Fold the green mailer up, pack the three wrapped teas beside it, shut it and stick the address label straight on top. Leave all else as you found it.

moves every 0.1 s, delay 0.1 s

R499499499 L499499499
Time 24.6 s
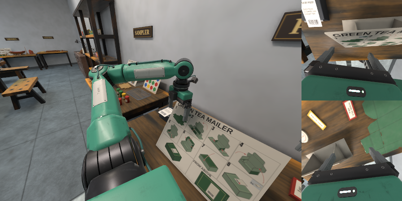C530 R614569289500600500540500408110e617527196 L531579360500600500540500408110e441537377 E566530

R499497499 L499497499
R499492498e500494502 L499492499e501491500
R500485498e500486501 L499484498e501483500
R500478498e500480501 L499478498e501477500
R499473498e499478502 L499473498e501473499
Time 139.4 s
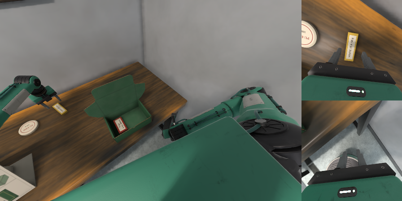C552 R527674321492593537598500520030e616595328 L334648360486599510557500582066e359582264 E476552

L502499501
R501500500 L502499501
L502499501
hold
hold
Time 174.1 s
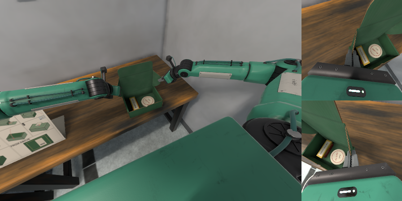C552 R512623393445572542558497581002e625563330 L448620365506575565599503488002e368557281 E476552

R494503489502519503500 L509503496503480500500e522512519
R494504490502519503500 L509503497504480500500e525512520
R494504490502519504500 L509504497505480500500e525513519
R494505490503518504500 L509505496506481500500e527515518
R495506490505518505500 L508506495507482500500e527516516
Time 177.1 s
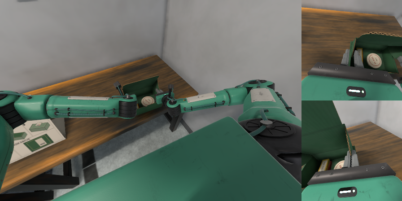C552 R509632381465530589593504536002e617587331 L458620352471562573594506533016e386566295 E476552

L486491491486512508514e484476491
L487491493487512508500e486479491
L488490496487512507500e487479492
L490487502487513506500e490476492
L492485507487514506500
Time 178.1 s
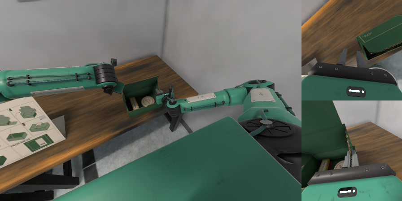C552 R509633381465530589593504535002e617587331 L448607357483586548592532477030e376543288 E476552

L500483515488516505530
L505486514489516504500
L512489514490516504500
L519493514492517504500
L523493514493518504500
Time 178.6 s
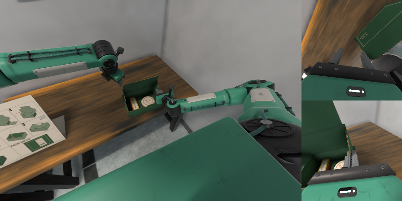C552 R509633381465530589593504535002e617587331 L451601365487593534578531446060e382537291 E476552

L525495513493518503500e525499515
L525495513493518503500e527498515
L524495513493518503500
L524494513493518503500
L524496513493518503500
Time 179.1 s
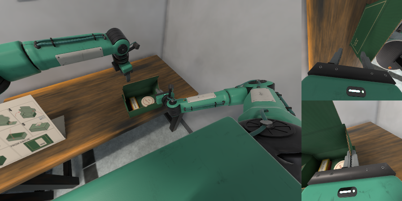C552 R509632381465530589593504536002e617587331 L464598373491596525554526420060e395536299 E476552

L524497510494517503500
L521504493497511503500
L516513476502504502500e501499500
L510522472509500503500e493499497
L506527477514500505497e496502499
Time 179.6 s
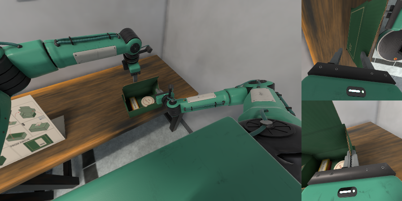C552 R509632380465530589593504536002e617586331 L474600370491597523536524410060e404537303 E476552

L504532486516500507500
L500534495516500507489
L497533504513500506500
L494531510508500504493
L494525510504500502500
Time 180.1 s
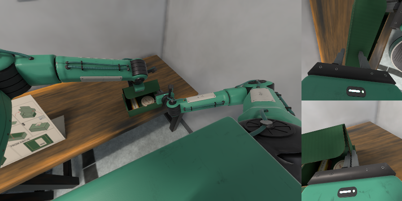C552 R509633381466530589594503535002e617587331 L476616367482587546532549419038e404539304 E476552

L495518507502499501496
L496512505501499500500
L497510503
hold
hold
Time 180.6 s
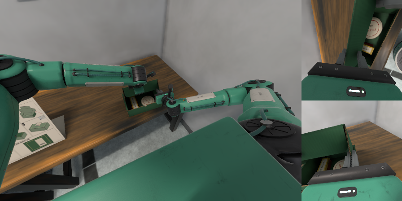C552 R509633381466531589594503535002e616587331 L474622370481585548532552421036e405544305 E476552

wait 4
R499497498
hold
hold
R500497498500499501516
hold
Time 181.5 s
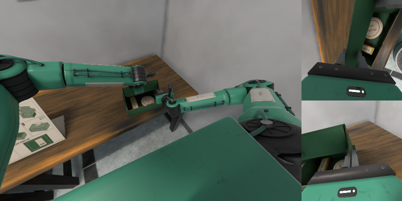C552 R509633381466531589594503535004e617587331 L474622370481585548532552421036e405544305 E476552

R500499498
hold
hold
hold
R502497491
R508492477500500499500
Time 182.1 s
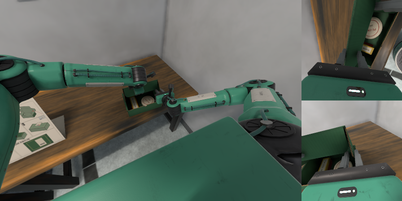C552 R509632380465531589593504535018e617586331 L474622370481586548532552421036e405544305 E476552

R512487465
R514485461501500499500
R516489473497499498500
R522494493491495497500
R526498508486492497500
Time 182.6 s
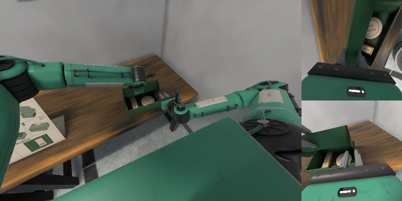C552 R516627366465535587593503536018e624583326 L474622370481586548532552421035e405544305 E476552

R528499513483491497500
R526499514483491497500
R523499516483491498500
R515501520484491498482
R506502526484490498500
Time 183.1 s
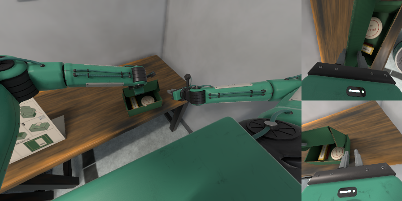C552 R530628374455559567586511549018e638563314 L474622370481586548532552421035e405544305 E476552

R498504532484490498500
R491504536485490498500
R487505537485489498500e478505531
R486506538485489498500e472504536
R486506538485489498500e468507537
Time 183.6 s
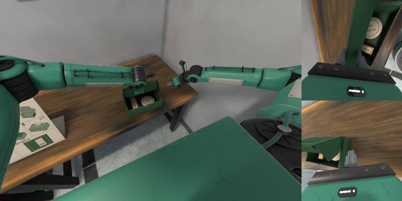C552 R527631392448576539577522560000e633562320 L474622370481586548532552421035e405544305 E476552

R484508536485488499500
R482509533485488501500
R481511530485488502500
R480512528486488504500
R479512527487488505500
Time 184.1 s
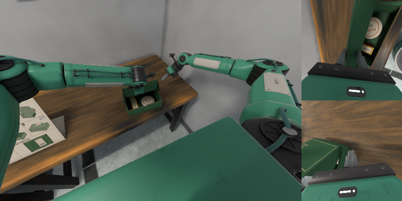C552 R519636410443582505563540566000e615568338 L474622370481586548532552421035e405544305 E476552

R477514523487489505500
R473515517487489505500
R468515507487489506500
R461514493487491506500e439517516
R456514481488492504500e447515510
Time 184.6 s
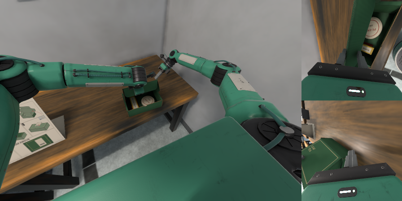C552 R505644419436572473543563565000e586580352 L474622370481586548532552420035e405544305 E476552

R455512475489493504500e452515506
R458512475490493504500
R465509479492495503500
R475506484495496502500
R488502491
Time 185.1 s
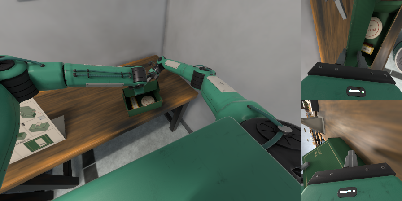C552 R484650408436561453532576556000e563587355 L475623370481586548532552420035e406544305 E476552

hold
hold
hold
R496500489
R492501479500501500500
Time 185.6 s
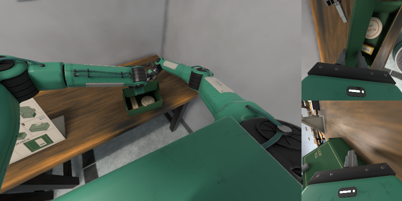C552 R483651407436560452531577556000e561588355 L475623370481586548532552420035e406544305 E476552

R491502474
R491500476 L499501497499500500514
R494500484 L502503489497501499500
L506506480495501498512e500501500
Re496498502 L507513480e501506502
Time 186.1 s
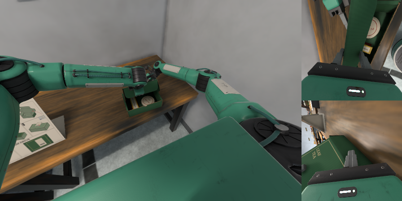C552 R479652397436560452531577556000e570590353 L475623367482587546532549419054e405545305 E476552

R500498498 L505520485499501499504e503512502
L504526489
L502528492500500500500
L501529495
L500527497498500500500
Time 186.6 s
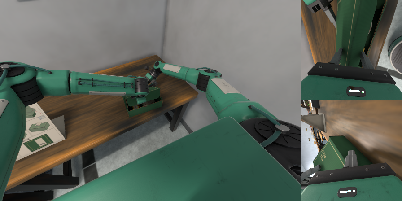C552 R479651397436560452531577556000e570589353 L478634361483588544531547418059e406549305 E476552

L499517498493500498500
L499505497488500495500
L500498497485500493500
L500498496483500493517
L501500493482500493500e500508500
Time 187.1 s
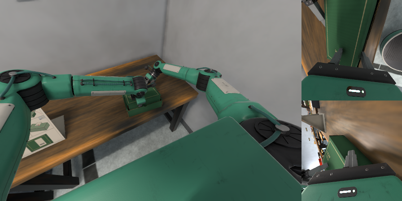C552 R479651397436560452531577556000e570589353 L478639360490595529534531411059e405555305 E476552

L503501490482500493500
L504503489483500493500
L504507489484500494500
L502510492489500496500
L501512495
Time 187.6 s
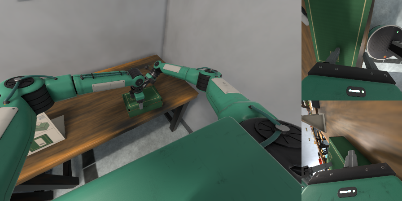C552 R479651397436560452531577556000e571589353 L480641356500600500536500407076e405560305 E476552

L500512496498500499500
L501511496
L501508496
hold
hold
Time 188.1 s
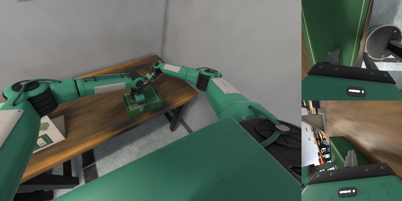C552 R479651397436560452531577556000e571589353 L480645355501600498536498407077e406564305 E476552

hold
hold
R499500500
hold
hold
R500499499
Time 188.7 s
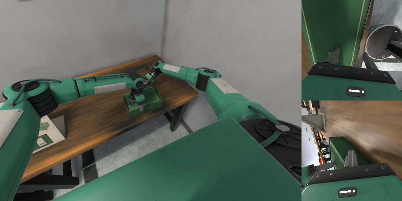C552 R479651397436560452531577556000e570589353 L480645355501600499536499407077e406564305 E476552

hold
R501497500 L500501496
R504486504 L501483494e498490500
R508473509 L502462493
R510465512 L501446495
R510467510 L500445496
R506479506 L499446498e497473499
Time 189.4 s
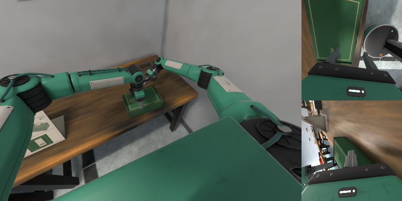C552 R482643401436560453531577556000e572585354 L481633353501600497536497407076e404557304 E476552

R502492502 L499451499e499474499
R500498499 L500468499e500483499
L500488498
hold
hold
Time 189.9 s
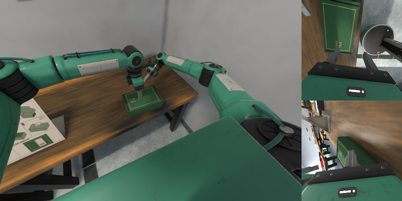C552 R483638403436560452531577556000e573583355 L481614353501600497536496407076e403546304 E476552

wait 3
R500499497 L500499498
hold
L500499498
hold
hold
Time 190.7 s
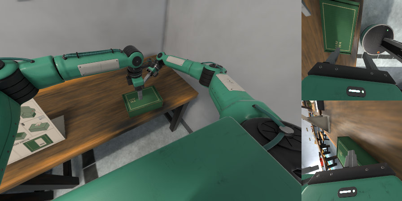C552 R484638402436560452531577556000e573583354 L481614353501600497536496407076e403546304 E476552

B501503502
B503510508
B506521518
B510532527
B513543535
B515552542
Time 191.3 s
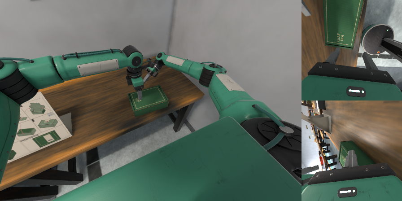C552 R482638402436560452531577556000e571583354 L480614353501600497536496407076e400546303 E476552

B516558548
R500498498 B517563553
B518566555
L500499498 B518567556
B518565554
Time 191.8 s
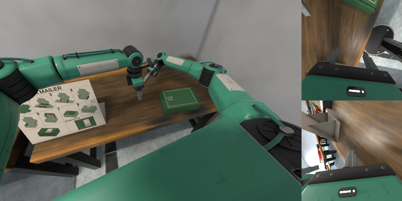C552 R483638402436560452531577556000e573583354 L480614353501600497536496407076e402546303 E476552

B517561551
B515555546
B513547540
B511537531
B508527523
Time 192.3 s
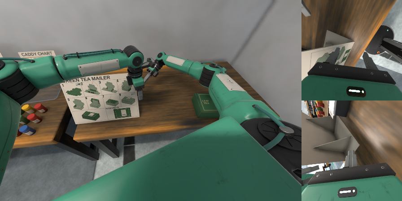C552 R484638402436560452531577556000e575583354 L482614353502600497536496407076e404546304 E476552

B505515513
hold
hold
hold
hold
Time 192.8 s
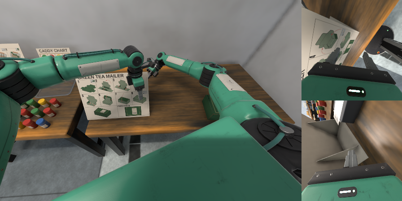C552 R484638402436560452531577556000e574583354 L481614353501600497536496407076e403546304 E476552

hold
R498493498501504497540
R500487498501509494540
R502481499502513492540
R501479498502515491519
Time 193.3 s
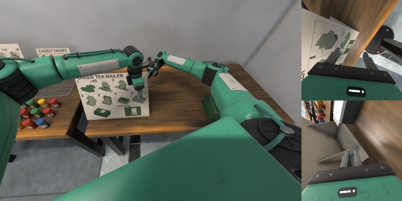C552 R484636402436563457537575554025e577581354 L481614353501600496536496407076e403546304 E476552

R499476498502517490500
R499477498501517489500
R499476498501517489500
R499476498501516489500e507475502
R500476498501517489500e504472503
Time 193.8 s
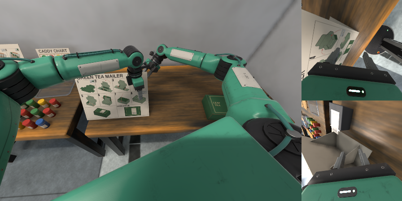C552 R483625402439576477564564541044e588570353 L481614353501600497536496407076e403546304 E476552

R500477499500517489500
R500477499499517489500
R499477498498517489500
R499476498497517489500
R500476498497516490500
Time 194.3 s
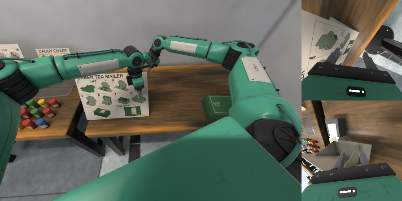C552 R483613403451587494585549518044e589557354 L481614353501600497536496407076e403546304 E476552

R499476498496516490500
R499478498496517489500
R497479497495517489500e481479505
R495480496495517490500e481480504
R493483495494517491500e477483505
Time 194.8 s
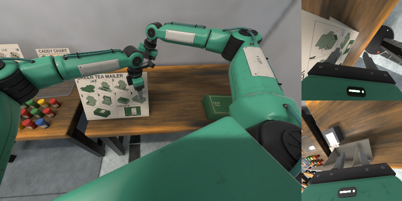C552 R483602402467594501594533488044e584546356 L481614353501600497536496407076e403546304 E476552

R492485495493516491500e474485505
R490487494493516492500
R487489492493517492500
R485492491492517492500
R483494490491516493500
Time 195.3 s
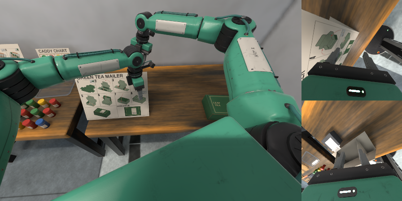C552 R479595400482598497589515456044e572538358 L481614353501600497536496407076e403546304 E476552

R481496489491516494500
R480496489491517494500
R480497489491517495500
R480498488490517496500
R480498488490516496500
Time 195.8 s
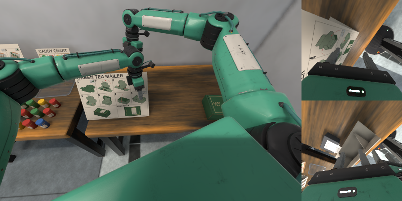C552 R469593395490598485572496431044e558536360 L481614353501600497536496407076e403546304 E476552

R480498488490516496500
R479497489490517497500e476502499
R480497489490517498500
R480497489490517499500
R480498488489517500500
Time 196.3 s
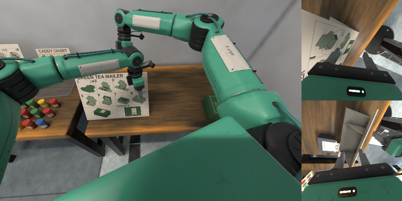C552 R459592390489595470547478415044e547538360 L481614353501600497536496407076e403546304 E476552

R480498488489517500500
R480498488489516500500
R480497489489516501500
R480498489489516501500
R483499490491515501500
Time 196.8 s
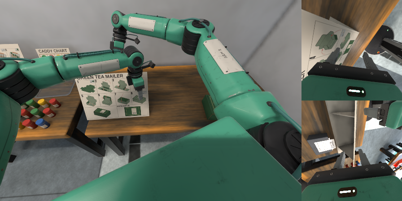C552 R449591385478587457521461410044e542542360 L481614353501600497536496407076e403546304 E476552

R487498492493511500500e494503499
R493498494496506500500
hold
hold
hold
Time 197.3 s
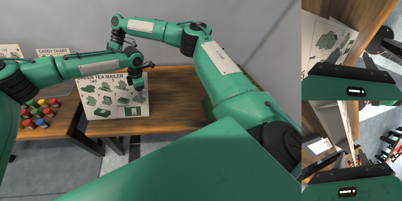C552 R443592382470582452506451413044e541544360 L481614353501600497536496407076e403546304 E476552

hold
R497510494 L501499479
R493522489 L502499463
R491525486 L501499470
R491520486 L499499488
R493519487
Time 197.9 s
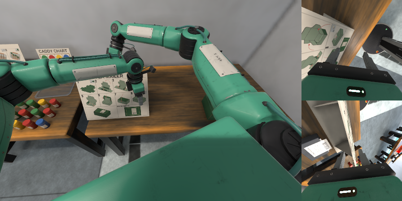C552 R441599379470582452507451413044e540547360 L482614343501600497536497407076e399546302 E476552

R494519489 L500499499
R496511492
hold
hold
R500499499500501501460
